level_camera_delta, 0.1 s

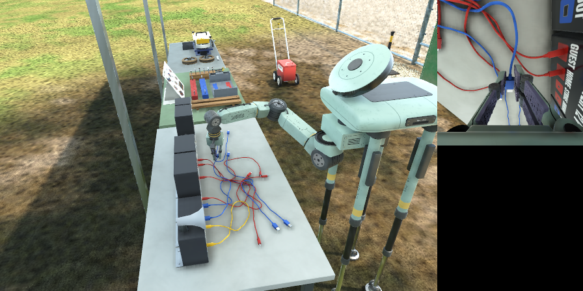R -71 896 1327, 2 99 14, -99 0 16, 15. Base. Camera 1808, -4 53 85, 100 7 0

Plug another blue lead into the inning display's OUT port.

R498499488500470500485 B500500500
